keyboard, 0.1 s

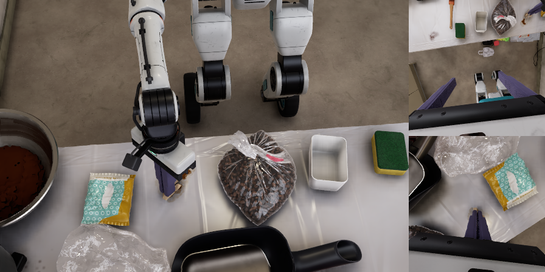R -77 941 438, 0 99 -12, -74 8 67, 3. L 311 588 754, 0 100 0, -100 0 -8, 128. Camera 958, 0 86 52, 100 0 0

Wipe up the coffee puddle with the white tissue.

R> d1 s3 k1 z3
